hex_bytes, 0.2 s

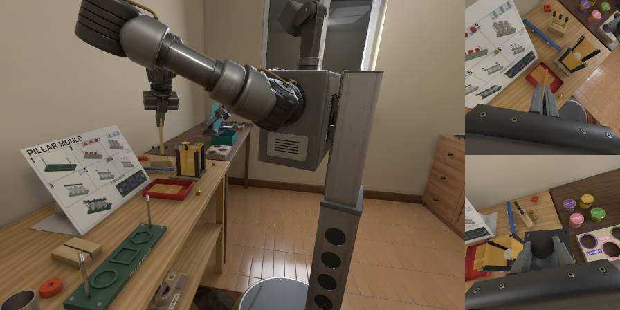R -116 223 1280, -71 68 16, 23 0 97, 41. L -263 155 868, -22 87 44, 92 3 40, 2. Base. Camera 1267, 1 30 95, 100 -2 0

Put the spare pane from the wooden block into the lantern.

800800800800800800FD395F9B38E87288198F1FFF800800800
